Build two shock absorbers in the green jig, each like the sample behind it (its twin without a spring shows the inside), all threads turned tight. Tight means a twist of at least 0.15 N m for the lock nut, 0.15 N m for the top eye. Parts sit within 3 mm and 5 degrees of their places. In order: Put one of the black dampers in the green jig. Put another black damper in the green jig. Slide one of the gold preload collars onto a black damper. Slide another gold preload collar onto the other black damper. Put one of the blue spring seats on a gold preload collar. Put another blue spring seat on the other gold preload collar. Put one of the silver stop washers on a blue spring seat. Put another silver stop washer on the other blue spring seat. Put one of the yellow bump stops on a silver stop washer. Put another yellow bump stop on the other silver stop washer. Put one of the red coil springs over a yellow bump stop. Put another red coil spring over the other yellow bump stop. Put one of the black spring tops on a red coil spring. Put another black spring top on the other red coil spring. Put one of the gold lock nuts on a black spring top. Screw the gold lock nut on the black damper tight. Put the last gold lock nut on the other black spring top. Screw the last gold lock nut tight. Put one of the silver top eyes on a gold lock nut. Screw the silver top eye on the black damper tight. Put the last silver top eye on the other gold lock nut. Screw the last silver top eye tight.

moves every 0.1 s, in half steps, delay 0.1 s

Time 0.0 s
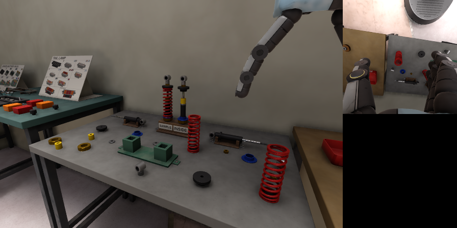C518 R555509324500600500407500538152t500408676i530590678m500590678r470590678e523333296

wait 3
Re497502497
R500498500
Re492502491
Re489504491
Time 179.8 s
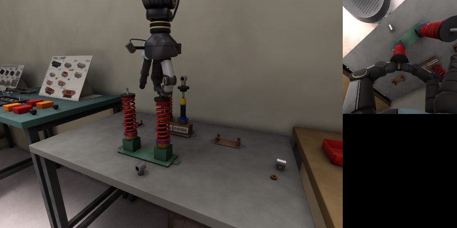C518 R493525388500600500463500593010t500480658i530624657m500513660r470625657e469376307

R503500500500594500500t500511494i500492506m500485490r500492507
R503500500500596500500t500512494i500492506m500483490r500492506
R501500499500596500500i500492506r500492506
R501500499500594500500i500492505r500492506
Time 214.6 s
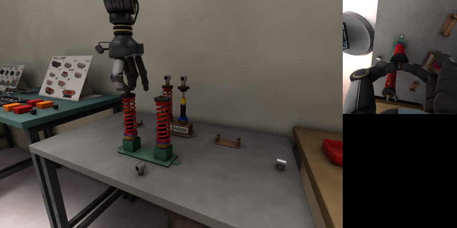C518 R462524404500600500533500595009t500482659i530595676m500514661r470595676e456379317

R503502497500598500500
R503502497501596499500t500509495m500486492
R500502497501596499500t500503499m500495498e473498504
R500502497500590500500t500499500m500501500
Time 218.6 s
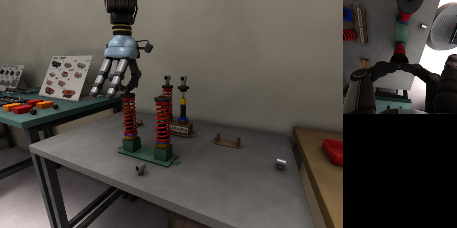C518 R462524403500600501458501409009t500482658i530622660m500514661r470621660e493390312

R497500500500598500500t500508494i500495504m500483490r500496504
R499500501500598500500t500510494i500493506m500483490r500493506
R499500501501598501500t500511493i500494504m500483490r500493505
R499500501501598501500t500511494i500495503r500493505
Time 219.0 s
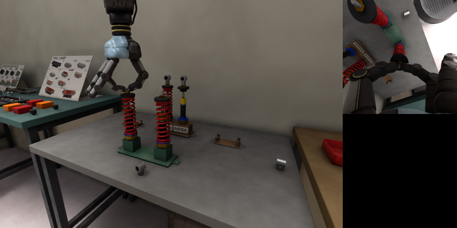C518 R461525403500600500409500459009t500481658i530614666m500514660r470616664e482385314

R500500500500596500500i500496503r500493504
R500500503500596500500i500492505r500493504
R500500503500598500500i500493504r500493504
R501500501500598500500i500497502r500492504e470492506
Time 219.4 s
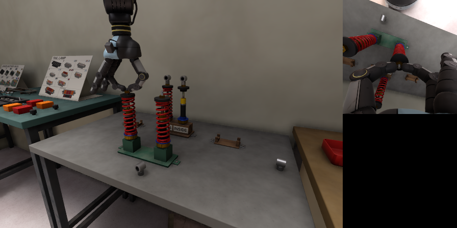C518 R461525404500600501405500530009t500481658i530609670m500514660r470607670e472382315

R501500501501598501500i500497501r500493504
R503500500501596501500i500497502r500494503
R501500501500594500500i500498501r500495502
R501500501500594500500i500497501
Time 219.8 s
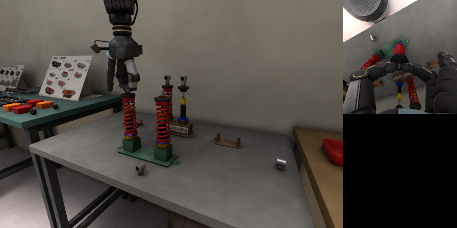C518 R461525404500600501450499587009t500481658i530602673m500514660r470599675e465380316

R503500500500594500500i500499500r500497501
R504500499500594500500i500498501
R503500500501592499500i500496502
R501500499501592499500
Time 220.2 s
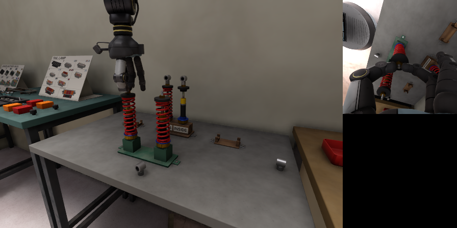C518 R462525404500600500519500598009t500481658i530600674m500514660r470595676e458379318

R503502497501592501500
R503500497501594501500
R503500497500594500500t500508496m500488494
R499502499500592497500t500502499i500501500m500497499
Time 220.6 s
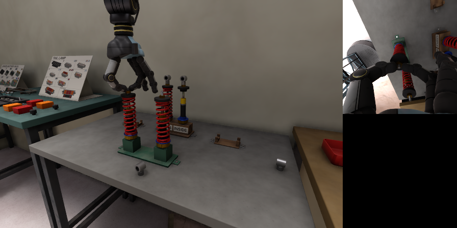C518 R462525404499600501578500563009t500481658i530597676m500514660r470595676e451378318

R499502499501586499500t500499500m500501500
R500500497500554500500
R499500499500518500500t500498500m500501500
R500500500t500498500i500499500m500502500
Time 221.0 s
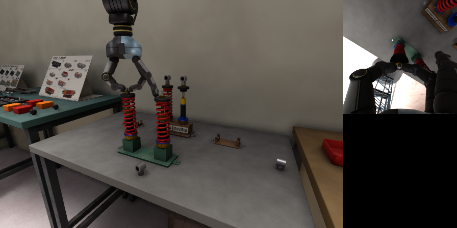C518 R462525403500600501600500509010t500481658i530598676m500515660r470595676e444378319

Rt500495500i500504497m500505500r500505497
R500500500500500500500i500513492m500507500r500515492
Rt500497500i500520487m500505500r500520488
Ri500518488r500517489
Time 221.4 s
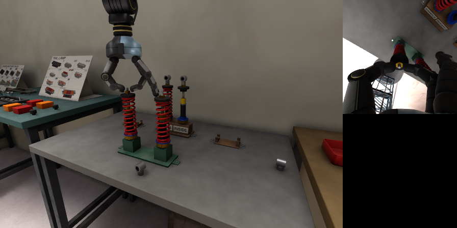C518 R462525403500600501600500508018t500477658i530601673m500519660r470600673e444378319

R500500500500492500500i500514490r500513491
R500500500500460500500i500509493r500509494
R501500501500426500500i500506495r500506495
R501500501500410500500r500505496
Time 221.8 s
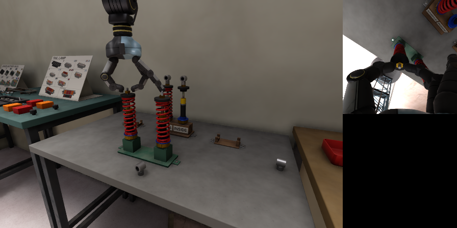C518 R462525403500600501598500521022t500476658i530621660m500521660r470620661e445378319

R500500500500406500500
R500498500500406500500
R500498500500408500500
R500500500500408500500
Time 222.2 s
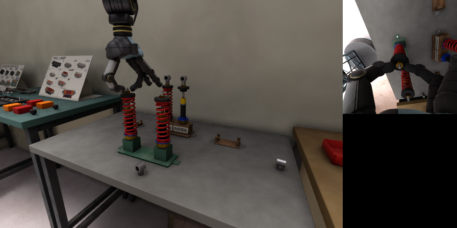C518 R462525404500600501562499579022t500476658i530624657m500521660r470625657e452378318

R499500501499408499500
R500500500499408499500e540506495
R499500499499408501500
R501500499499408501500
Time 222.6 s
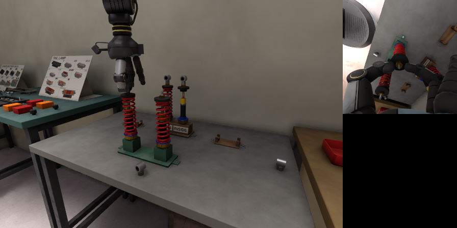C518 R461525404501600501496499600022t500476658i530624657m500521660r470625657e459379317

R500500500500406500500
R497500500500406500500
R499500499500406500500
R500500500500406500500
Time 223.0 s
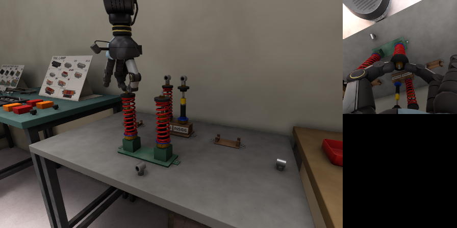C518 R461525404500600501432500573022t500476658i530624657m500521660r470625657e467380316

R501500499500404500500
R501500499499402499500
R501500499499402499500
R500500500500404500500
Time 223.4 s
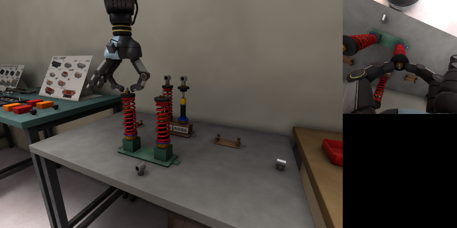C518 R461525403500600501400500509022t500476658i530624657m500521660r470625657e476383314

R500500500500404500500t500504500m500496500
R501500499500404500500t500505500m500495500
R500500500500402500500t500505500m500495500
R501500499500402500500t500504500m500494500e555528494
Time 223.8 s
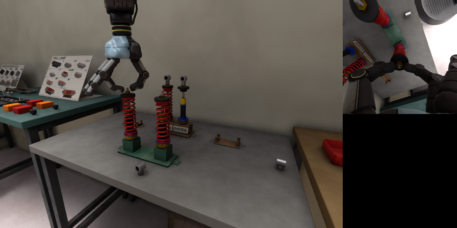C518 R461525403500600501420500440017t500478658i530624657m500519660r470625657e486386313

R501500499500418500500t500504500m500494500
R501500499500452500500t500498500m500494500
R497500500500496500500t500500499m500497498
R496502498500546500500t500504496i500496504m500492494r500497503
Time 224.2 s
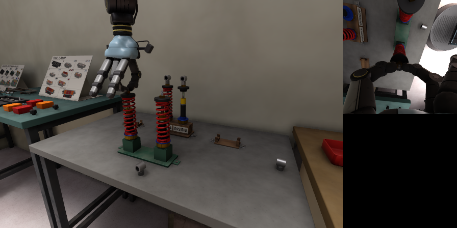C518 R462525403500600501466500406009t500481659i530624657m500514661r470625657e495391312

R497500500500582500500t500510494i500493506m500487491r500493506
R497500500500596500500t500511494i500493506m500484491r500492507
R499498501500598500500t500512494i500492506r500492506
R500500503500598500500i500492506m500483490r500492506
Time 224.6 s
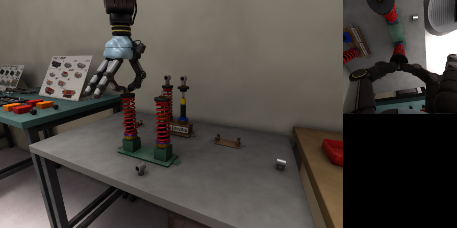C518 R461525403500600501425500434009t500480658i530619662m500513660r470619662e487387313

R500500503501598501500i500492506r500492506
R499500501501598501500i500492505r500492505
R500500500500596500500i500492505r500492505
R500500503500594500500
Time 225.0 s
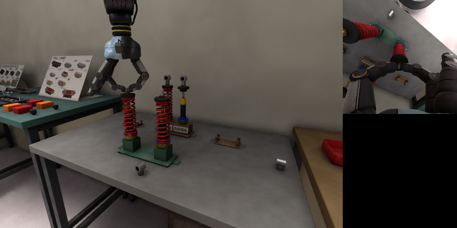C518 R461525403500600501400500503009t500481658i530610669m500513660r470610669e476383314

R501500501500594500500i500493504r500494503
R501500501500594500500
R501500501500592500500r500495503
R501500501501592501500i500497501r500495503
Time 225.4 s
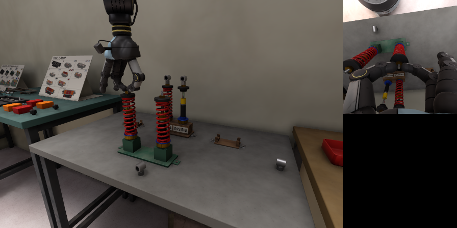C518 R461525404500600500426500567009t500481658i530601674m500513660r470602673e467381316

R503500500501594501500e473494504
R503500500500594500500i500497501r500498501
R503500500500594500500i500496502
R503500500500594500500
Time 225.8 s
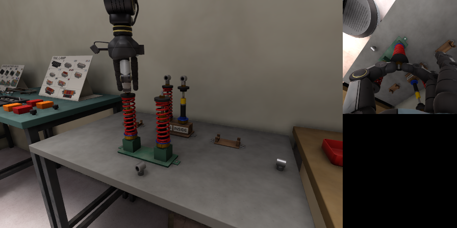C518 R462525404500600500487500599009t500481658i530598675m500513660r470598676e461380317

R503502497500594500500
R501502499501594499500
R501502499501594499500
R503502497500592500500
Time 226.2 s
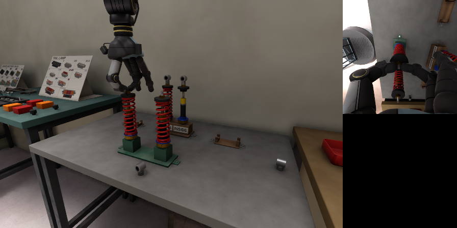C518 R462525404500600500555500583009t500481658i530595677m500513660r470598676e453379318

R503502497500592500500t500506497m500491495
R500502497500594500500t500499500m500499500
R497502497500580500500m500501500
R499502499501542499500t500499500
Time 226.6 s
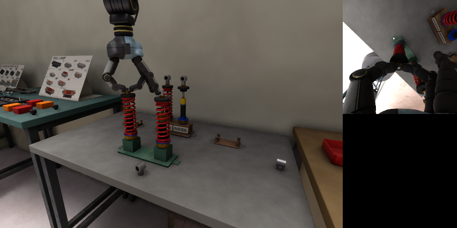C518 R462525404500600500596500527009t500481658i530595677m500513660r470598676e446378319

R500500497501512499500t500499500m500502500
Rt500498500
R500500500t500495500i500502499m500506500r500502499
Rt500495500i500516491m500507500r500514492
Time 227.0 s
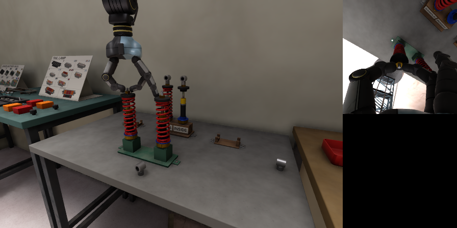C518 R462525403500600501600500508012t500480658i530595677m500515661r470598676e444378319

Rt500497500i500517491r500520487
Ri500516490r500519487
R500500500500484500500i500515489
R499500501500448500500t500501500i500512490r500508493
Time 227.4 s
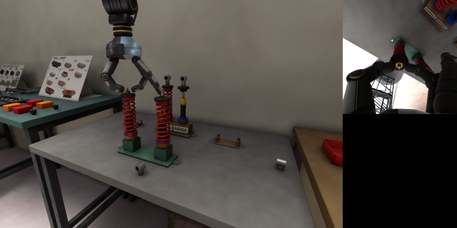C518 R462525403500600501600500508023t500476658i530611668m500522661r470615665e444378319

R501498501500418500500t500501500i500510492r500505495
R501498501500406500500r500504496
R500500500497406500500e540502495
R500500500499406499500m500499499r500502499
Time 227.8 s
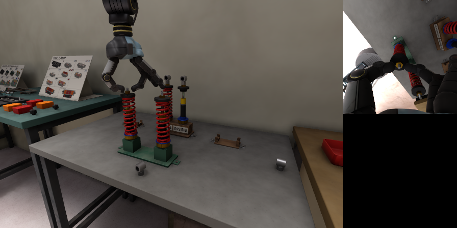C518 R462525404500600501582499558022t500476658i530624658m500522661r470623658e449378318

R500500500500406500500
R499500499499406501500
R499500501499406501500
R499500501500406500500
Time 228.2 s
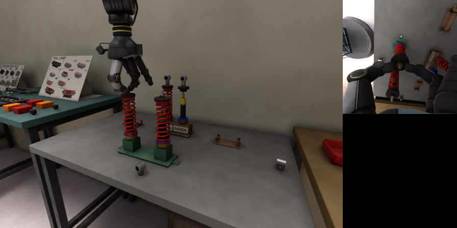C518 R462525404500600500524499597022t500476658i530624657m500521660r470625656e457379317

R499500499500406500500
R499500499500406500500
R503500500500406500500
R501500499500406500500
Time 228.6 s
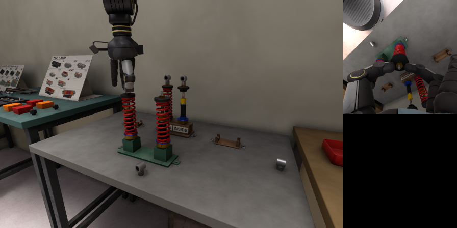C518 R461525404500600501454499589022t500476658i530624657m500521660r470625657e464380316

R499500499500406500500
R500500500499406499500
R500500500499406499500
R500500500500406500500
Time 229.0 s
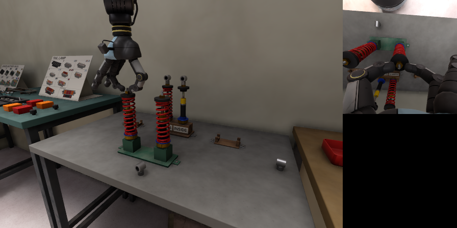C518 R461525403500600501407500537022t500476658i530624657m500521660r470625657e472382315

R501500499500406500500e550516494
R501500499500406500500
R500500500500406500500t500503500m500498500
R499500499500406500500t500505500m500495500
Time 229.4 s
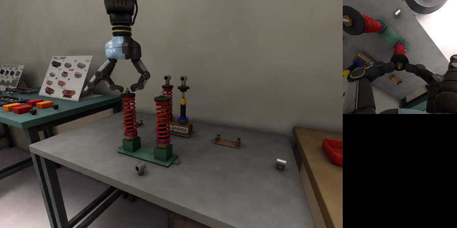C518 R462525403500600501406500467022t500476658i530624657m500521660r470625657e482385314

R500500500499406499500
R501500499499408499500t500504500m500495500
R500500500500420500500t500500499m500495500
R501500499500452500500t500498500m500495500
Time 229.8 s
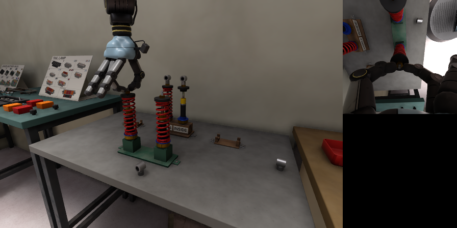C518 R462525403500600500450501413012t500481658i530624657m500517660r470625657e492389313

R499500499500496500500m500495500
R496500498500548500500t500501499m500498498
R497500500501582501500t500506497i500495504m500493495r500497503
R499500501501594501500t500510495i500493506m500488492r500493506
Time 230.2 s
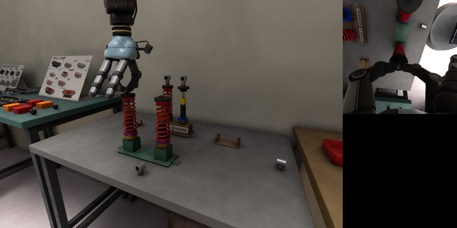C518 R461525403500600500455500411010t500479658i530624657m500513660r470625657e492390313

R499500501500596500500t500511494i500493506m500484490r500491508
R499500501499596501500t500512494i500492506m500483490r500492506
R499500501500594500500i500492506r500492506
R501500501500594500500i500492506r500493505e463488505
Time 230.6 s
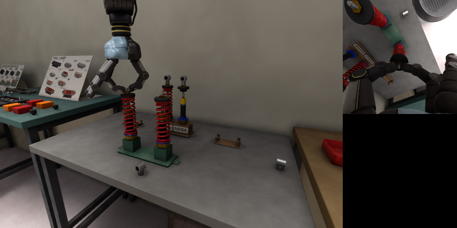C518 R461525403500600500407500462010t500480658i530617664m500514660r470616664e482385314

R499500501500594500500i500492505r500497502
R501500501501594501500i500492505
R500500500501594501500i500493504
R500500500500594500500i500493504
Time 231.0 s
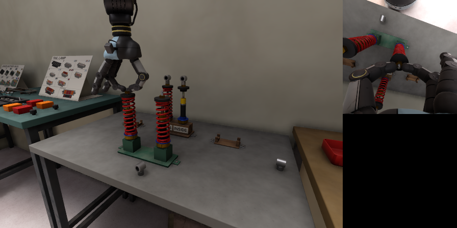C518 R461525404500600501405500532010t500480658i530606671m500514660r470606672e473382315

R501500501500594500500
R501502501500594500500i500495502
R503502500500594500500
R501500501500594500500i500497501
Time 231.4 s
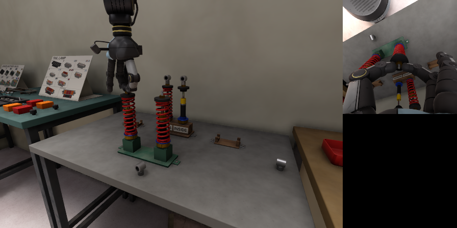C518 R461525404500600500449500586010t500480658i530600674m500514660r470605672e465380316

R503500500501594501500i500496501
R503502500503594500500
R503502497500594500500
R501502499500594500500
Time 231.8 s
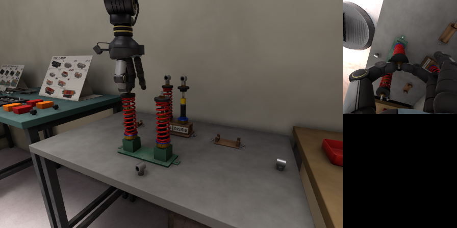C518 R462525404500600501518499598010t500480658i530595676m500514660r470605672e457379317

R501502499500596500500
R503502497500596500500
R501502499500594500500t500507496m500489494r500502499
R500502497501594499500t500501499m500498499r500501500
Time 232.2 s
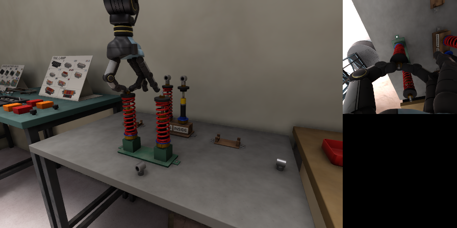C518 R462525404499600500579500562010t500480658i530594676m500514660r470605672e450379319

R497502497501584499500t500499500m500501500e473498504
R499500499500550500500
Rt500498500m500501500
R501500499500502500500t500498500m500502500
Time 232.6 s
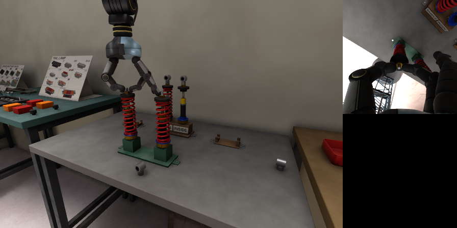C518 R462525403500600501600500509012t500480658i530594676m500515660r470605672e444378319

R500500500t500495500i500504498m500505500r500503498
Rt500496500i500516492m500507500r500509494
Rt500498500i500518490m500505500r500510493
Ri500521487r500515489
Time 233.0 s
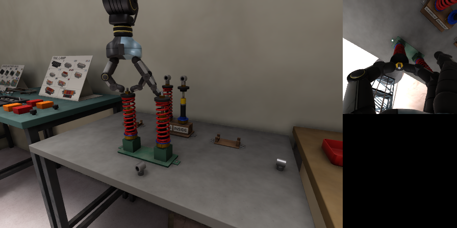C518 R462525403500600501600500508019t500476658i530599674m500519660r470607671e444378319

R500500500500474500500i500516489
R500500500499436499500i500512492r500509493
R500500500500414500500i500506495r500505496
R499500501500408500500r500505495
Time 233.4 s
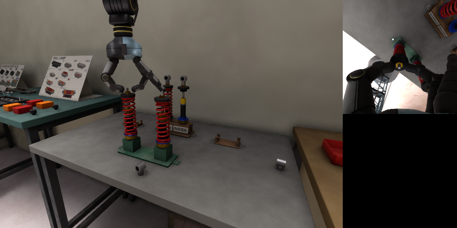C518 R462525403500600500595500530023t500476658i530622659m500522660r470619662e446378319

R500498500500406500500i500501498
R499500501500406500500i500505496r500503497
R500500500500408500500i500505496r500505496
R500500500500408500500
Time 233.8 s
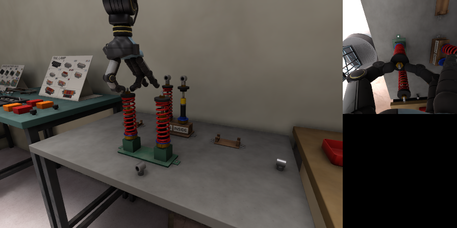C518 R462525404500600501553499585023t500476658i530620661m500522660r470620661e453378318

R500500500500406500500
R500500500499406499500r500501499
R500500500497408500500
R497500500499408501500
